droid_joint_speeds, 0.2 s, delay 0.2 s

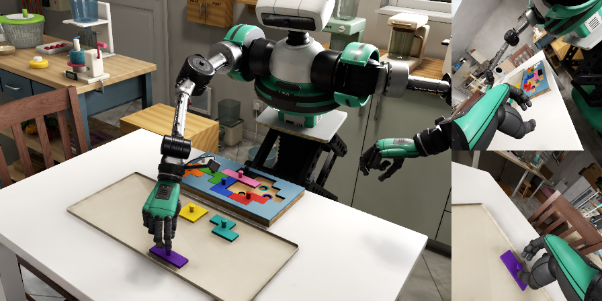R joints 104 0 -119 37 101 -35 22, 749 10 59, 5 2 -100, 94 34 5, 26, tips 15 26 125, 24 67 126, 7 68 125, -10 40 66, -21 39 59. L joints 107 114 -96 116 141 -80 -82, 323 363 161, 4 -28 -96, -18 94 -29, 26, tips 15 -26 124, 24 -67 125, 6 -67 126, -9 -40 66, -21 -39 59. Torso joints 173. Base. Camera 1393 572 737, -75 -47 -46, -55 84 3

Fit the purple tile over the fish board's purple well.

[0.00, 0.01, 0.00, 0.01, 0.00, 0.00, 0.01, 0.72, 0.000, 0.000, 0.000, 0.000, 0.000, 0.000, 0.000, 0.000, 0.000, 0.000, 0.000, 0.000, 0.000, 0.000, 0.000, 0.00, 0.00, 0.00, 0.01, 0.00, 0.00, 0.00, 0.73, 0.000, 0.000, 0.000, 0.000, 0.000, 0.000, 0.000, 0.000, 0.000, 0.000, 0.000, 0.000, 0.000, 0.000, 0.000, 0.000, 0.000, 0.000, 0.00]
